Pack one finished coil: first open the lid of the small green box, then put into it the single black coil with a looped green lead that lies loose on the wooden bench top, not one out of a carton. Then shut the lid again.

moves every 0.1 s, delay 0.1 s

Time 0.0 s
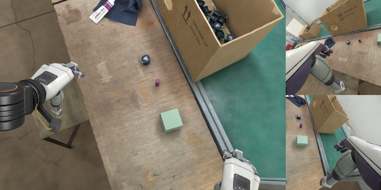C572 R545660251500600500542500591093t515490622i521603619m504605623r487605619l472601598e549663165 L451657303500600500458500409093t515510622i521397619m504395623r487394619l472398598e362631301

hold
Lm500501500
Li498500500m500515501r500508502l500502501
Li496500500m500539494r500536501l501519507
Li495500500m501557477r501558485l504543503
Lm502550466r503560464l509560482
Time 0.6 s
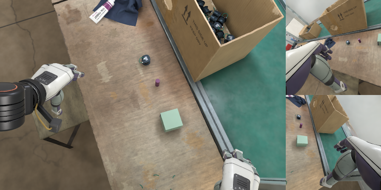C572 R545660251500600500542500591093t515490622i521603619m504605623r487605619l472601598e549663165 L451657303500600500458500409085t515510622i518397619m504423621r487418622l472410604e362631301

Lm502528471r504537462l509547467
Lr503515473l507524471
Lm501503494l502505487
Lr500501495l501501498
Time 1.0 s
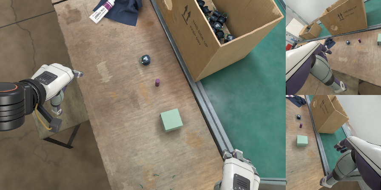C572 R545660251500600500542500591093t515490622i521603619m504605623r487605619l472601598e549663165 L451657303500600500458500409065t515510622i516397619m506463588r491468582l481466575e362631301

Rm500499500 Lm500501499l501501498
Ri498500500m500485501r500493502l500498501 Lr500500498
Ri496500500m500461494r500464501l501481507 Ll501501498
Ri495500500m501443477r501442485l504457503 Ll501500498
Rm502450466r503440464l509440482 Ll501500499
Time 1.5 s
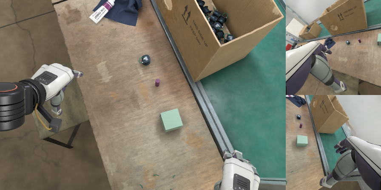C572 R545660251500600500542500591091t515490622i519603619m504587623r487593622l472596601e549663165 L451657303500600500458500409065t515510622i516397619m506464587r491468579l481468572e362631301

Rm502471471r504463462l509453467
Rr503485473l507476471
Rm501497494l502495487
Rr500499495l501499498
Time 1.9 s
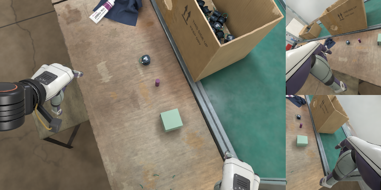C572 R545660251500600500542500591066t515490622i516603619m506538591r491533587l480536581e549663165 L451657303500600500458500409065t515510622i516397619m506464587r491468578l481468571e362631301

R494506504501498500500m500500499l501499498 L511507502498504499500t500496500i499503501
R485517510502494500500r500499498 L530519506494511496500t500495500i499504501
R480525515503492499500l501499498 L542529508492516495500t500495500i500504501
R478526516503492499500r500500499l501500498 L545530509492517495500t500495500i500503501
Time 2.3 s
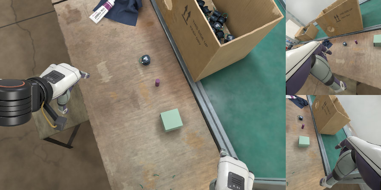C572 R542663253500600502538498592065t515490622i516603619m506536587r491532579l481533572e548664164 L457660304502600496451497413060t515507622i515399619m506464587r491468578l481468571e365634303

R478525514503492500500l501500499 L544529508492517494500t500495500i500501500
R478526515504491500500 L544529508492517494500e523527508
R478526515504491499500 L545530509492516494500i500501501e526527506
R478525515504492499500 L545530509492516494500i500499500e530529504
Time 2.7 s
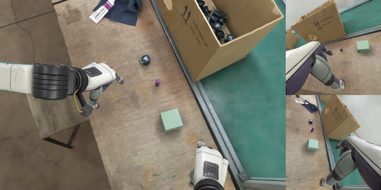C572 R534674260501600506528495596065t515490622i516603619m506536587r491531578l481532571e548666163 L474672307506598484433492427053t515501622i515402620m506464587r491468578l481468571e376646307

R478525515503492500500 L545530508491517493500
R478526515503492500500 L545530508491517493500i500502501
R479526515504492500500 L546530509492516494500t500499500i500501500
R478525515504491500500 L546529509492516494500t500493500i500505501m500501498r500501498l501500499
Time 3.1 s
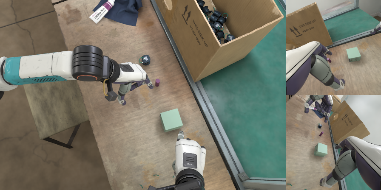C572 R523687268501599511514489598065t515490622i516603619m506536587r491532578l481532571e549668165 L496687311508594467414490450053t515500622i515402620m506464587r491468578l481468571e391660308

R480522513503492499500 L541526507493515494500t500499500i500501500m499500500r500501500l501500500
R484518511502494499500 L533522506494512495500t500499500i500501500m500499500
R487515509502495500500 L528518505495510496500t500496500i500505501m500500499r500500498l501500499
R489513507502496500500 L523515503496508497500t500490500i500510502m501502496r500501496l501501496
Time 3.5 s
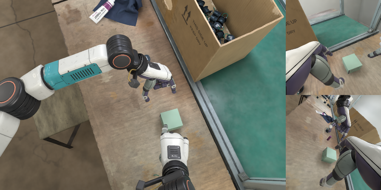C572 R515697274500599515503485599065t515490622i516603619m506536587r491532578l481532571e549672170 L514698314506589455405492471048t515498622i515404621m506464586r492469578l482468571e413669301

R494508504 L513508501498504498500t500490500i500510502m500502496r500501496l502501496e523497487
R498501501501499500500 L504501500500501499500t500507500i500496499m500499502r500500501l500499502
Ll500499502
Ll500499502
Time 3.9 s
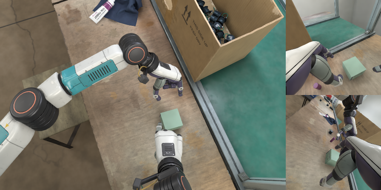C572 R512700276500599517499483599065t515490622i516603619m506536587r491532578l481532571e549675172 L520702315505587451402494479036t515490622i515413622m506465584r492470576l483469567e424669295

R500500499 Ll500499502
L499501500t500500499i500494499
R500503501 L500512495495499499500t500499500i500498500
R500508503 L501527489488499497500e496518501
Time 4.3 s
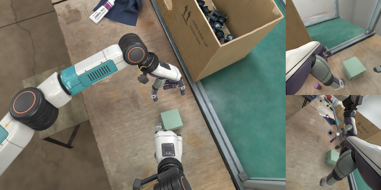C572 R512700276500598517498483598065t515490622i516603619m506536587r491532578l481532571e549674171 L520702315505587451402494479050t515500622i515404621m506463587r492469578l482468570e424669295

R500512504 L501531486487499497500i500503501e495518502
R499512503 L501524486490499497500t500498500e494515503
R499511503 L502518485492499498500t500493500i500506501m500501498r500500498l501501499e495512502
R500512504 L502516486494499499500t500501500i500502500m500501500r499500500l500500501e496511501
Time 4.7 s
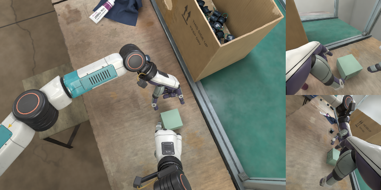C572 R512705277500598517499483598065t515490622i516603619m506536587r491532578l481532571e549676172 L521713309509578438402494479049t515499622i515405621m506463587r492469578l482467570e422677295

R500512504 L502514487495500499500m500500501l500500501e497512499
R500511503 L501513487495500499500t500504500i500498500m500500501e498513499
R500508502 L501509491496500499500e498509500
R500503501 L500503496e499504500
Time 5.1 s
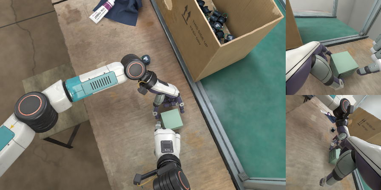C572 R512710279500598517498483598065t515490622i516603619m506536587r491532578l481532571e549678173 L522720303510572431403494479048t515499622i515407621m506464587r491469578l481468571e420682295

L500500499e500501500
hold
Lt500499500
Lt500496500i500504501
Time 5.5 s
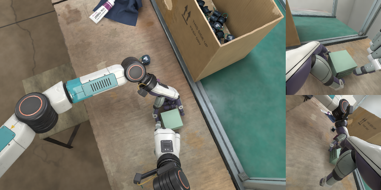C572 R512711279500598517498483598065t515490622i516603619m506536587r491532578l481532571e549678173 L522721302511571430403494479049t515499622i515406621m506464587r491469578l481468571e420683295

Lt500492500i500507501
L500499500t500490500i500510502
Lt500490500i500510501
Lt500498500r501500499l501500500
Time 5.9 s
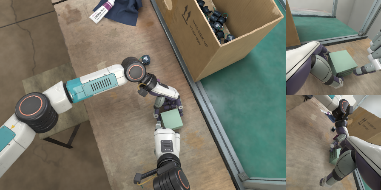C572 R512711279500598517498483598065t515490622i516603619m506536587r491532578l481532571e549678173 L522721302511571430403494479038t515492622i515413623m506464587r491469578l481468571e420683295

Li500509500m500501498r501500497l501500498
Lt500496500i500509500m500502496r501501496l502501496
Lt500492499i500509500m500502496r500501496
Lt500489499i500509500m500502496r500501496l502501496
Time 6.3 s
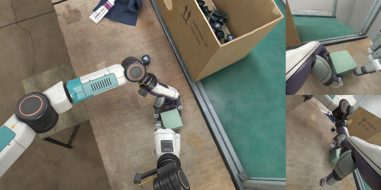C572 R512711279500598517498483598065t515490622i516603619m506536587r491532578l481532571e549678173 L522721302511571430403494479036t515493622i515420623m506465585r492469576l482468568e420683295

Lm500502496r500501496l501501496
Lt501493500i501510500m500501496r500501496l501501496
Lm500501496r500501496l501500497
Lt500493499m500501496r500501496l501500497
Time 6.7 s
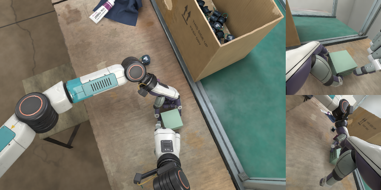C572 R512711279500598517498483598065t515490622i516603619m506536587r491532578l481532571e549678173 L522721302511571430403494479033t515491622i515419623m506467580r492470572l483470564e420683295

R501507500 Lm500501496r500501496
R502516501
R505517501
R506511501 Lm500499498r500500497l500499499
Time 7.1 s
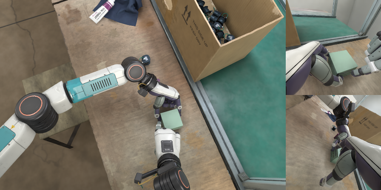C572 R512714280500598517498483598065t515490622i516603619m506536587r491532578l481532571e549679173 L522721302511571430403494479032t515491622i515419623m506468575r492472568l483470560e420683295

R506503501
R503498501
R500494500
R500493500 Lt499493499r499499498
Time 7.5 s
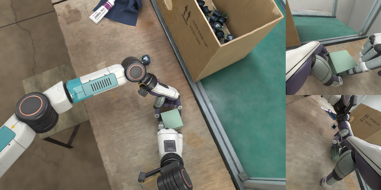C572 R514717280499598517498483598065t515490622i516603619m506536587r491532578l481532571e549680172 L522721302511571430403494479033t516491622i515419623m506468573r492471566l483469558e420683295

R500493500
R500492500
R501491500i499501500e501493500
R502491500e500494502
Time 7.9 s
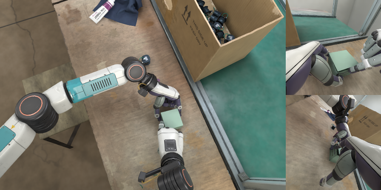C572 R515714280500598517498483598065t515490622i516603619m506536587r491532578l481532571e549679173 L522721302511571430403494479033t515491622i515419623m506467573r492471566l483469558e420683295

R504490501
R506490501
R509488502
R511488503
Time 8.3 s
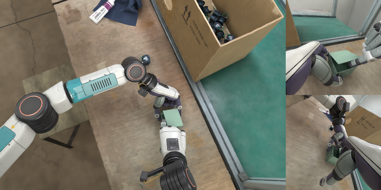C572 R516711281500598517498483598065t515490622i515603618m506536587r491532578l481532571e549677173 L522721302511571430403494479033t515491622i515419623m506467573r492471566l483469558e420683295

R513488504
R517487505
R520488506
R522491506
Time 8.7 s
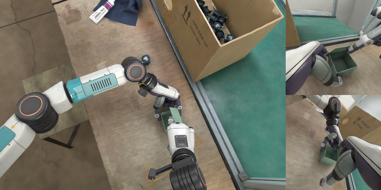C572 R522705282500598517498483598065t515490622i515604618m506536587r491532578l481532571e549676173 L522721302511571430403494479033t515491622i515419623m506467573r492471566l483469558e420683295

R521495506500501498500
R518499505501501495500
R513502503502500491500
R510503502503500488500
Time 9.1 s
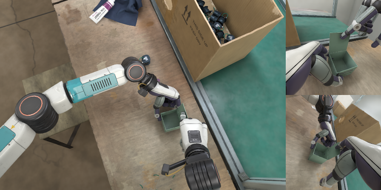C572 R531703285503598518498482598065t515490622i515604618m506536587r491532578l481532571e550676174 L522721302511571430403494479033t515491622i515419623m506467573r492471566l483469558e420683295

R507503502504500487500
R503502501504500487500
R500492499503500491500
R497478499501500496500
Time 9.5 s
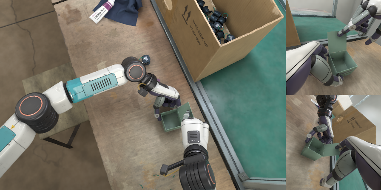C572 R535704286518596522495478598065t515490622i515604618m506536587r491532578l481532571e549676173 L522721302511571430403494479033t515491622i515419623m506467573r492471566l483469558e420683295

R497479499
R498491499
hold
R500499500
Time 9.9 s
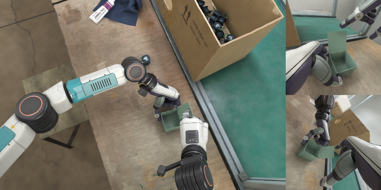C572 R535697286524594524494477597065t515490622i515604618m506536587r491532578l481532571e550675174 L522721302511571430403494479033t515491622i515419623m506467573r492471566l483469558e420683295

hold
hold
R499497500t500503500i500498501 Lt499495500i500507500r500500499
R499496500t500506500i500495502 Lt500499500i500502500r500500499
Rt500509500i500492502 Lt500501500i500499500r499500500l499500500
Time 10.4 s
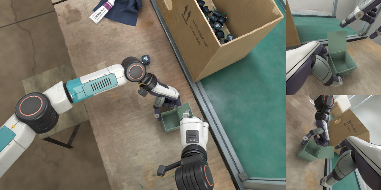C572 R535697286524594524494477597064t515491622i515603619m506536587r491532578l481532571e550675175 L522721302511571430403494479033t515491622i515419623m506467573r492471566l483469558e420683295

R500498500t500510500i500490503 Lr499500500l499500500
Rt500511500i500491502 Lt500501500i500499500r500500499l501500500
Rt500511500i500493502 Lt500501500r501500500l501500500
Rt500510500i500493501 L499499500t500504500i500497500
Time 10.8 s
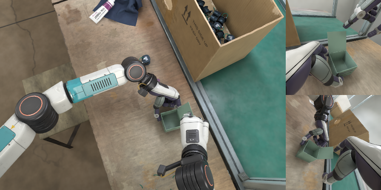C572 R535696286524594524494477597045t515504622i515591622m506536587r491532578l481532571e550675175 L522721302511571430403494479036t515493623i515416623m506467573r492471566l482469558e420683295

Rt500508500i500491501 Lt500506499i500492499m500499505r500500503l500500502
Rt500506500i500496501 L500499501t500508499i501490498m500498508r500501506l500500508
Ri500495500 L500497502t500504500m500497509r500501506l500500505
R500500499t500495500i500495500m500500499r500500499l501500499 L498488509504500501500t500501500m500498508r500500505l500499508
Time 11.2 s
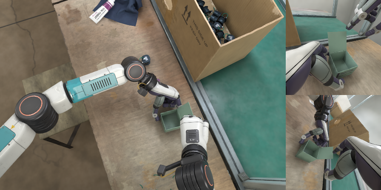C572 R535696286524594524494477597031t515514622i516583623m506536587r491532578l481532571e550675175 L522721302511571430403494479048t515500622i515408622m507466579r492471570l482469563e420683295

Rt500500499i500489500m500499496r500499496l501500497 L497478517508500502500m500498506l500499506
Rt500498500i499500500m499500500r500500499l501500500 L496471520509501502500r499499503l500499502
Rt500503500m500500501r500500501 L497467517508501501500r499499502l500499502
L497458510505500501500l500499502
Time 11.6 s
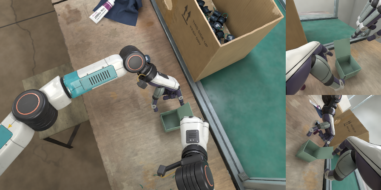C572 R535696286524594524494477597029t515513622i515577623m506536585r491531577l482532569e550675175 L521711310509578438403494479050t515500622i516406621m506464586r492471575l482468567e422676295

L495452501r500499502
L485455491r500499501e475476515
R498500503 L473464483r500499501l501500501e456482523
R490504520498498501500 L463479477l501500501e446491524
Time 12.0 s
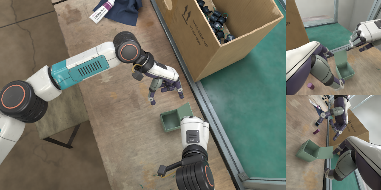C572 R535696286524594524494477597029t515515622i515580623m506536587r491531578l482532570e550675175 L516692309508580441403494478050t515500622i516406621m506464586r491470577l482468569e417665299

R483508539496496503500 L458492473e444497521
R480508548495495504500e496511557 L455499472l500500501e444499516
R479506548495496504500e492506556 L454500471e447500511
R480504547496496503500 L455500469e449499506
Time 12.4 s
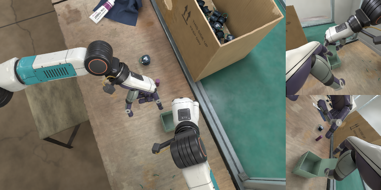C572 R528700303518597519489483598029t515515622i515580623m506536587r491531578l482532570e549679192 L498689298509580441403494478050t515500622i516406621m506464586r491469578l482468570e393662308

R480506547496496504500 L455501470e452499503
R480506547495496504500 L455500471e453498500
R480506548495495503500 L458500473e458499498
R479505548496495503500 L474500483e475500498
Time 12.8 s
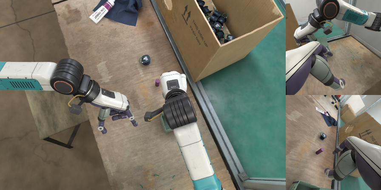C572 R519702323511599512484490598029t515515622i515580623m506536587r491531578l482532570e543680216 L479689285509580441403495478050t515500622i516406621m506464586r491469578l482468570e371661309

R480506548496496504500 L491501494e492500499
R481506548496496504500
R481505547496496503500
R482505543497496503500
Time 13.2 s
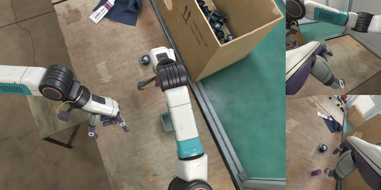C572 R509705344504600505477496597029t515515622i515580623m506536587r491531578l482532570e529679238 L474689282509580441403494478050t515500622i516406621m506464586r491469578l482468570e365661309

R485504538497497503500
R488503529498498502500 L500499499
R493501515
R499500504501500500500
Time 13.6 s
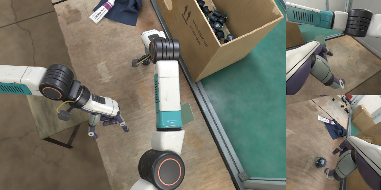C572 R503707359500600500473500596029t515515622i515580623m506536587r491531578l482532570e510673255 L474689282508580440403494478050t515500622i516406621m506464586r491469578l482468570e365661309

hold
R501500500
hold
hold
hold
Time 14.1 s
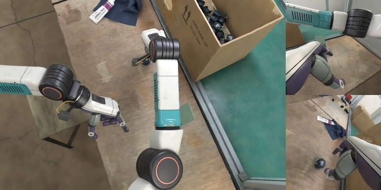C572 R503707359500600501473499596029t515515622i515580623m506536587r491531578l482532570e509673256 L474689282508580440403494478050t515500622i516406621m506464586r491469578l482468570e365661309

R496511498499501500500
R493522497499502500500
R494523498
R497517499500501500500
